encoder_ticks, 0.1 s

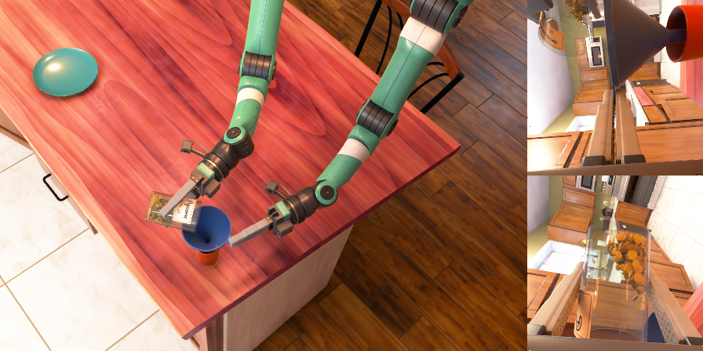R joints -17 26 72 -67 -32 -33, 618 -128 226, 98 -20 -9, -11 -13 -99, 68. L joints -9 21 60 111 -23 -23, 571 18 165, 86 -51 0, 0 0 -100, 2. Torso joints 421. Base. Camera 1049 264 1355, -48 -19 -86, -47 88 6
1850,2340,2872,1291,1689,1676,68,1944,2287,2732,3314,1786,1786,2,421,0,0,2048

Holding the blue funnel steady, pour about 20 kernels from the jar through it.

1846,2341,2862,1248,1692,1691,63,1944,2288,2731,3315,1785,1784,3,421,0,0,2048
